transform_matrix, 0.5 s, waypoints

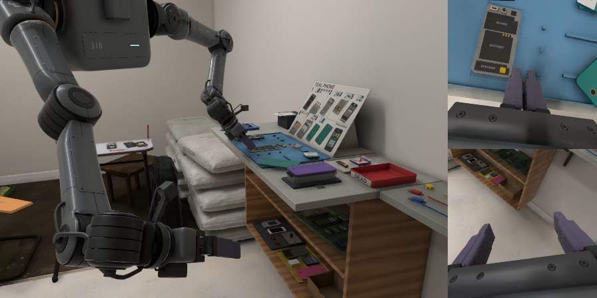R 592 -242 59, 14 84 -52, 92 8 37, 94. L 264 465 41, 41 49 -77, 77 -64 0, 9. Base. Camera 918 -653 412, -55 78 -28, 82 57 -3
right matrix: -0.356 0.924 0.138 0.592 0.536 0.081 0.840 -0.242 0.765 0.374 -0.524 0.059; gripper: 0.094
left matrix: 0.493 0.767 0.410 0.264 0.591 -0.642 0.489 0.465 0.639 0.001 -0.769 0.041; gripper: 0.009
base: 0.000 0.000 0.000

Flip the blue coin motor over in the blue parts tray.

right matrix: -0.356 0.924 0.138 0.592 0.536 0.081 0.840 -0.242 0.765 0.374 -0.524 0.060
left matrix: 0.437 0.762 0.478 0.275 0.521 -0.648 0.557 0.461 0.734 0.006 -0.680 0.041; gripper: 0.007
